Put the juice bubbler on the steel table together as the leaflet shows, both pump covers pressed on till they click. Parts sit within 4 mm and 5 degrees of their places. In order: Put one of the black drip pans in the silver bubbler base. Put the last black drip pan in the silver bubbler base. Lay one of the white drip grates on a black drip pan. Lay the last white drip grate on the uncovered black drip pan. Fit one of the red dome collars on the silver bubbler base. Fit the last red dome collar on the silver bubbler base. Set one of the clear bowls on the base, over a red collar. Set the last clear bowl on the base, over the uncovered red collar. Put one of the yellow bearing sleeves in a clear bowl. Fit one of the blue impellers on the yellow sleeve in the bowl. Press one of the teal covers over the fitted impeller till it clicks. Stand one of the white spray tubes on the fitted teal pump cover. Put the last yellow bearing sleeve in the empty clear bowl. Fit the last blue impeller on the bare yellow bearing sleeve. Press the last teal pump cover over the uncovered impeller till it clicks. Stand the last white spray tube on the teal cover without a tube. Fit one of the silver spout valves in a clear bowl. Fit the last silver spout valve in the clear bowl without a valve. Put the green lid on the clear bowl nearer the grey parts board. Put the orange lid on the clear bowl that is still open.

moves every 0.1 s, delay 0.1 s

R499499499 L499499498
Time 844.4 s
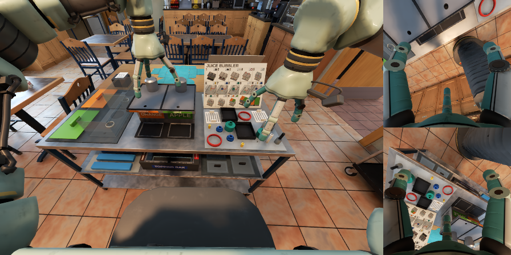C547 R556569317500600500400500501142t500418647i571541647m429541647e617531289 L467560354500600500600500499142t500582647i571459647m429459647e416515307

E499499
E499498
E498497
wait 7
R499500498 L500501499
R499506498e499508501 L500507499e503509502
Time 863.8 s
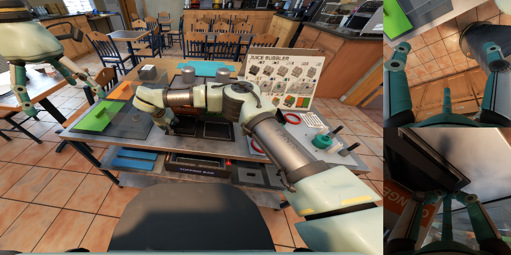C546 R473616359516589542401515506000t500492644i502505645m492505642e532554319 L419549321500600500600500500142t500582647i571459647m429459647e376514271

R503505500
R503505500501499501500
R502505500
R502505500
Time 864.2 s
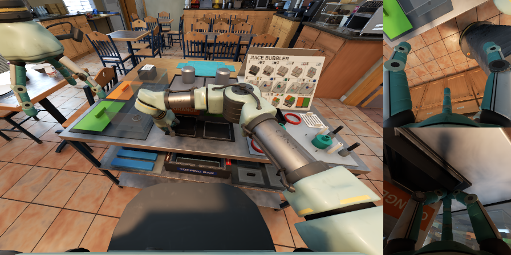C546 R474618360515589543401514505000t500492644i502505645m492505642e533556319 L419549321500600500600500500142t500582647i571459647m429459647e376514271

R502506500
R501498499
R501498500
hold
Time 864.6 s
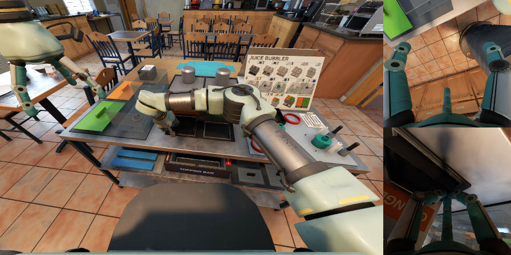C546 R474619360515589543401514505000t500492644i502505645m492505642e533557320 L419549321500600500600500500142t500582647i571459647m429459647e376514272

hold
hold
Ri474481474
R502498500
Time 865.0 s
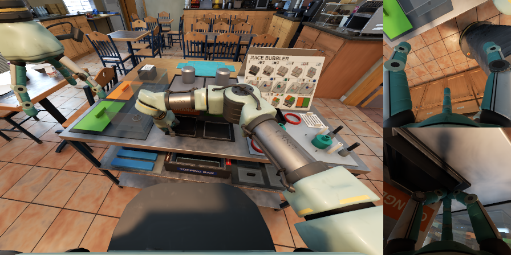C546 R473618360514589543401514505000t500492644i502505645m492505642e533556319 L419549321500600500600500500142t500582647i571459647m429459647e376514272

R503494500
R503489500501500500500
R503489499
Rm522487482
hold
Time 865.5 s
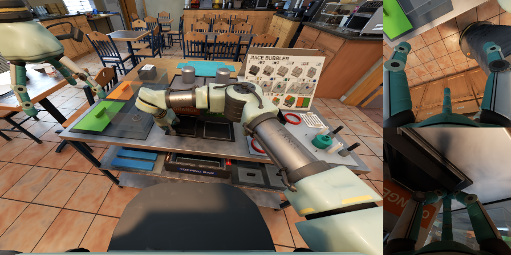C546 R474616360514589544401513505000t500492644i502506645m492505642e534555319 L419549321500600500600500500142t500582647i571459647m429459647e376514271

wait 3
R501498499
hold
hold
R501499499500500499500
R500502499
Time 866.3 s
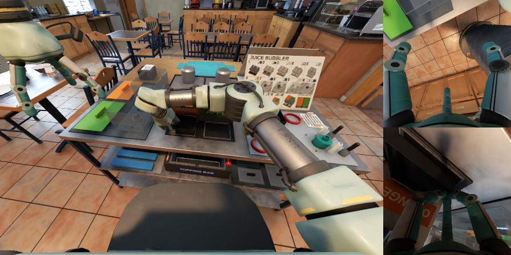C546 R474616360514589543401513505000t500492644i502506645m492505642e534555319 L419549321500600500600500500142t500582647i571459647m429459647e376514271

R500504499500499498500
R499505499
R500505499500498499500
R500505499
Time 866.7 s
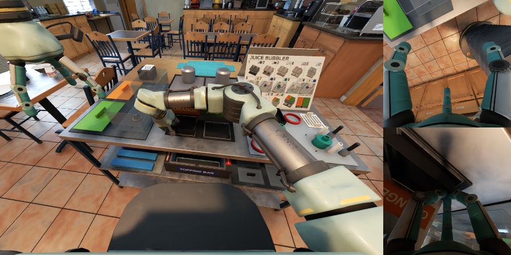C546 R474618360516589543401515504000t500492644i502506645m492505642e533555319 L419549321500600500600500500142t500582647i571459647m429459647e376514271

R501505499
R501505499
R501498499
hold
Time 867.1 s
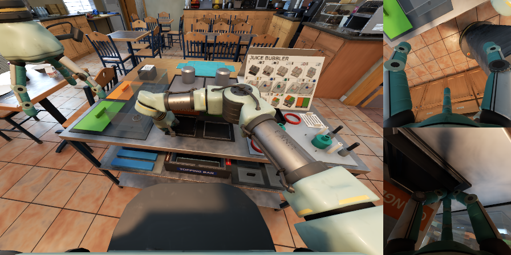C546 R473619360515588544401515503000t500492644i501506645m492504642e533556319 L419549321500600500600500500142t500582647i571459647m429459647e375514272

hold
hold
hold
hold
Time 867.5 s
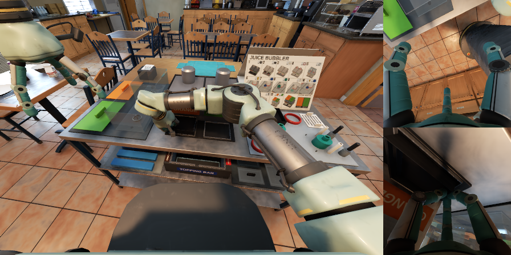C546 R473619360515589544401515503000t500492644i501506645m492504642e533556319 L419550321500600500600500500142t500582647i571459647m429459647e376514271

R501493498499501500500
R501488497
R501488497
hold
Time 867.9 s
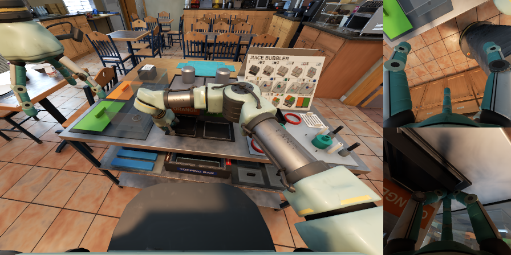C546 R473616359515589543401515504000t500492644i502506645m492504642e533555319 L419549321500600500600500500142t500582647i571459647m429459647e376514271

R502497499
hold
hold
hold
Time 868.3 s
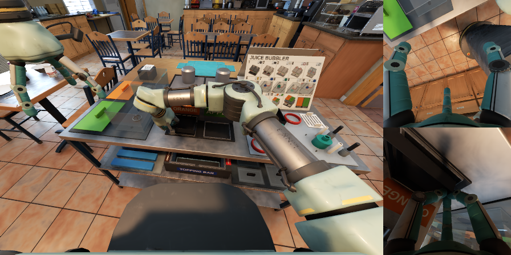C546 R474616359515589542401515504000t500492644i502506645m492504642e533554319 L419549321500600500600500500142t500582647i571459647m429459647e376514271

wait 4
R501499499
R501502499500499499500
R501504499500498499500
R501505500
R501505500500498500500
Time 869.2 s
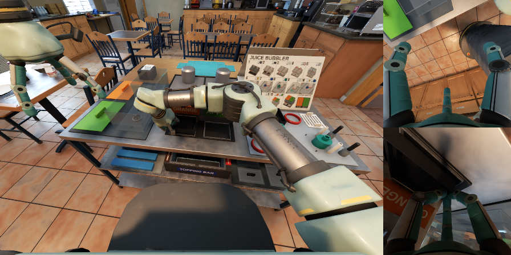C546 R474617359516589543401516502000t500492644i502506645m492504642e533555319 L419549321500600500600500500142t500582647i571459647m429459647e376514271

R501505500
R501506499
R501506499
R501498499
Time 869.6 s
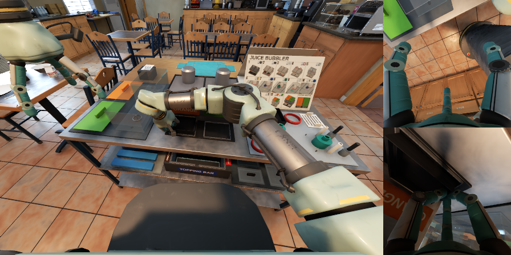C546 R474619360515589543401516501000t500492644i501506645m492504642e533556319 L419549321500600500600500500142t500582647i571459647m429459647e376514271

hold
hold
hold
hold
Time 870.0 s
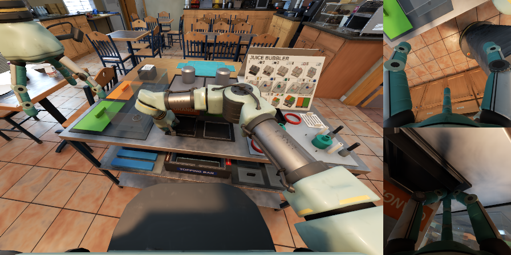C546 R474619360515589543401516501000t500492644i501506645m492504642e533556319 L419550321500600500600500500142t500582647i571459647m429459647e376514271

hold
R501493497
R502488496
R502488497
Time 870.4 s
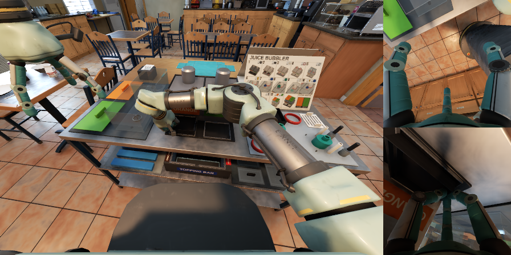C546 R474618360515589543401516501000t500492644i501506645m492504642e533556319 L419549321500600500600500500142t500582647i571459647m429459647e376514271

hold
R501497499
hold
hold
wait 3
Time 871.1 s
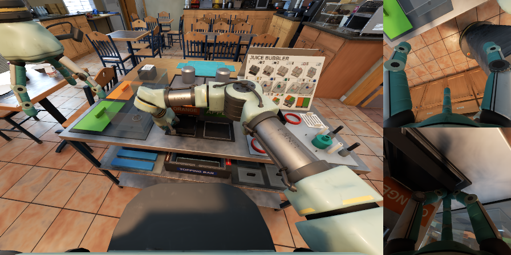C546 R474616359515589543401516501000t500492644i501506645m492504642e534554319 L419549321500600500600500500142t500582647i571459647m429459647e376514271

R500499499
R499501499
R498504498499500500500
R499505498
R499505498499499500500
R500505499
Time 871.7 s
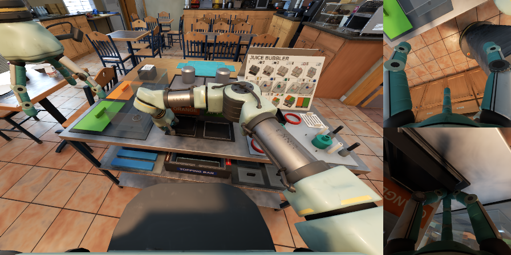C546 R473617359515590542401516501000t500492644i501506645m492504642e533555319 L419549321500600500600500500142t500582647i571459647m429459647e376514271

R500505499
R501504499
hold
R501498499
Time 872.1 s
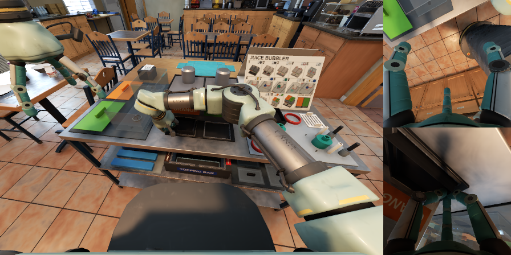C546 R473619359514590542401516500000t500492644i501506645m492504642e532556319 L419549321500600500600500500142t500582647i571459647m429459647e376514271

hold
hold
hold
hold
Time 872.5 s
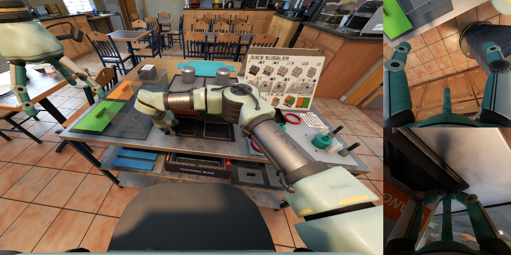C546 R473619359514590542401516500000t500492644i501506645m492504642e532556319 L419549321500600500600500500142t500582647i571459647m429459647e376514271

hold
Rt500512493i486489488m512493492
Rt500499500i499500500m501500500
Rt500498500i501501500m499501500
R501499498t500498500i502501500m498502500
Rt500497500i503501500m498502500
Rt500495500i508503500m496503501
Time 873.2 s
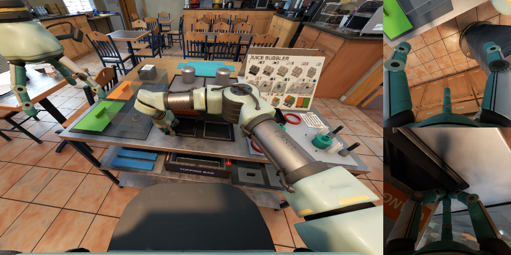C546 R473619359515590542401516500005t500489645i504508645m489505642e532556319 L419549321500600500600500500142t500582647i571459647m429459647e376514271

Rt500494501i512503501m496503503
Rt500495501i511502501m497502503
Rt500497501m498501502
Ri503500501
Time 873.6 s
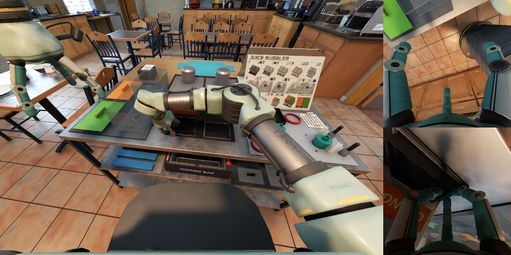C546 R473619359515590542401516500019t500482646i514510646m485508645e532556319 L419549321500600500600500500142t500582647i571459647m429459647e376514271

R501498499m499501501
hold
R501497499m499501501
R501496499i500499500
R501496499
hold
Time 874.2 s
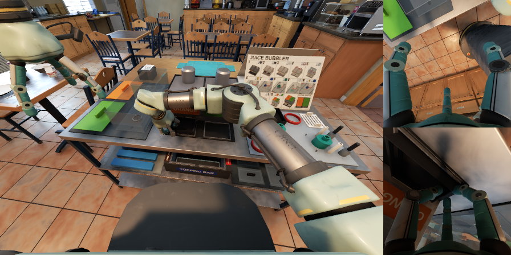C546 R473618359515590542401516500021t500482646i516510647m484509647e532556319 L419549321500600500600500500142t500582647i571459647m429459647e376514271

R501498499
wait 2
R500489495
R498479490
R496467484
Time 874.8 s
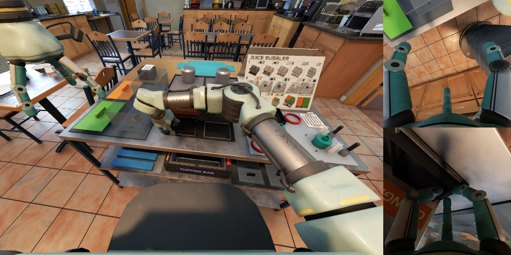C546 R473617358515590542401516500021t500482646i516510647m484510647e532555319 L419549321500600500600500500142t500582647i571459647m429459647e376514271

R497462481t500498501i501500500m499500500
R508462479499496500500
R524468479499492501500t500499500
R543479481498487501500
